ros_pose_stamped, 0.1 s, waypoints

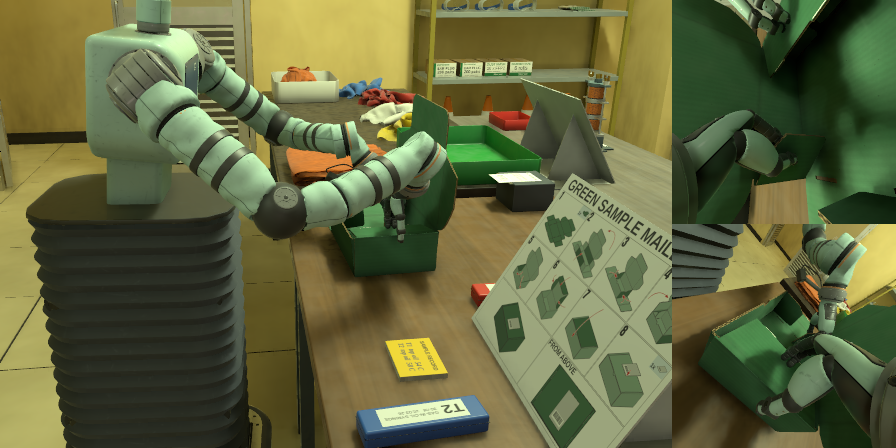R 501 -126 89, 0 1 -100, -13 99 1, 62, tips 13 2 105, 18 77 105, 3 75 105. L 528 78 54, 27 27 -92, -73 69 0, 0, tips 12 -32 103, 17 -41 105, 3 -42 103. Base. Camera 298 -1348 564, 6 93 -35, 100 -7 0
right_pose: {position: {x: 0.5015, y: -0.1264, z: 0.0893}, orientation: {x: 0.063, y: -0.998, z: -0.004, w: 0.002}}
right_gripper: {position: 0.0615}
right_thumb: {thumb_x: 0.0126, thumb_y: 0.0022, thumb_z: 0.1047}
right_index: {index_x: 0.0175, index_y: 0.0771, index_z: 0.1052}
right_middle: {middle_x: 0.0035, middle_y: 0.0755, middle_z: 0.1051}
left_pose: {position: {x: 0.5279, y: 0.0775, z: 0.0535}, orientation: {x: -0.389, y: 0.901, z: 0.075, w: 0.180}}
left_gripper: {position: 0.0000}
left_thumb: {thumb_x: 0.0123, thumb_y: -0.0323, thumb_z: 0.1033}
left_index: {index_x: 0.0175, index_y: -0.0414, index_z: 0.1052}
left_middle: {middle_x: 0.0028, middle_y: -0.0415, middle_z: 0.1034}
base: {forward: 0.0000, left: 0.0000, turn_left: 0.000}

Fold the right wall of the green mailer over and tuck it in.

right_pose: {position: {x: 0.5019, y: -0.1254, z: 0.0837}, orientation: {x: 0.063, y: -0.998, z: -0.002, w: 0.001}}
right_gripper: {position: 0.0614}
right_thumb: {thumb_x: 0.0129, thumb_y: 0.0023, thumb_z: 0.1044}
right_index: {index_x: 0.0175, index_y: 0.0775, index_z: 0.1052}
right_middle: {middle_x: 0.0035, middle_y: 0.0764, middle_z: 0.1054}
left_pose: {position: {x: 0.5284, y: 0.0793, z: 0.0474}, orientation: {x: -0.388, y: 0.901, z: 0.075, w: 0.176}}
left_gripper: {position: 0.0003}
left_thumb: {thumb_x: 0.0182, thumb_y: -0.0621, thumb_z: 0.0867}
left_index: {index_x: 0.0146, index_y: -0.0135, index_z: 0.0871}
left_middle: {middle_x: 0.0040, middle_y: -0.0341, middle_z: 0.0994}
base: {forward: -0.0001, left: 0.0000, turn_left: 0.000}
